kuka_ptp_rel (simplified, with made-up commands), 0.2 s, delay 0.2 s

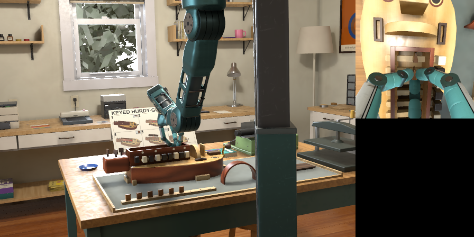R joints 56 22 93 -32 -81 -158, 273 -450 145, -26 -4 -96, -5 100 -3, 4, tips 0 -11 151, 9 5 151, -8 5 151. Torso joints 727. Base. Camera -16 1230 503, 16 -98 -14, -99 -16 -3

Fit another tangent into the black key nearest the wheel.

PTP_REL {A1 0.04, A2 -0.19, A3 0.14, A4 0.02, A5 0.09, A6 0.01}
GRIP(0.0)
SET_middle({middle_x -0.8, middle_y -1.1, middle_z -0.3})
